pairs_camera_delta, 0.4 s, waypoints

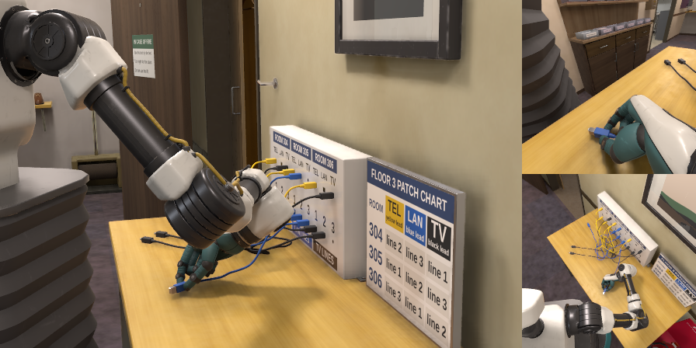R -148 214 1407, -46 84 -29, -68 -12 73, 0, tips 16 36 122, 16 58 124, 7 43 66, -10 40 59, -21 40 54. Base. Camera 496, -2 -98 -19

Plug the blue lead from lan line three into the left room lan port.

position x=+1 y=-31 z=+1 rotation rx=+0.0 ry=+0.0 rz=+0.1 thumb thumb_x=+0 thumb_y=+5 thumb_z=-2 index index_x=+1 index_y=-7 index_z=-3 middle middle_x=+0 middle_y=+1 middle_z=-3 ring ring_x=-1 ring_y=+2 ring_z=-3 little little_x=+0 little_y=+2 little_z=-2 | base forward=+0 left=+0 turn_left=+0.0
